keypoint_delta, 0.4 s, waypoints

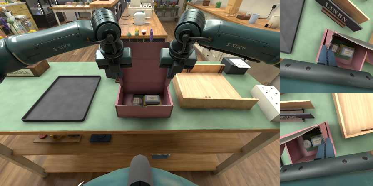R 123 273 405, 1 93 38, 100 2 -8, 2. L -84 272 406, -1 92 38, 100 -3 9, 2. Base. Head 0 42. Camera 454, 0 67 74, 100 0 0

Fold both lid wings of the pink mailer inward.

R501532460508475545499476545 L498531461494477543503478543 B500500500 E501500
